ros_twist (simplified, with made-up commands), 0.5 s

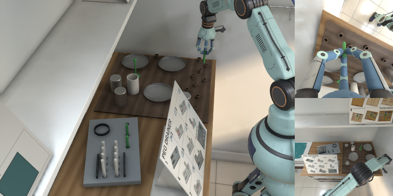R 318 -520 123, 0 -1 -100, 10 99 -1, 6, tips 0 -10 146, 10 6 146, -10 6 146. Base. Camera 328 1128 1148, 14 -76 -64, -99 -17 -2

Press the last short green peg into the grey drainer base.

twist: {linear: {x: 0.127, y: 0.200, z: 0.020}, angular: {x: 0.01, y: 0.00, z: 0.12}}
gripper: {position: 0.000}
thumb: {thumb_x: 0.000, thumb_y: 0.000, thumb_z: 0.000}
index: {index_x: 0.000, index_y: 0.000, index_z: 0.000}
middle: {middle_x: 0.000, middle_y: 0.000, middle_z: 0.000}
cmd_vel: {linear: {x: 0.000, y: 0.000}, angular: {z: 0.000}}
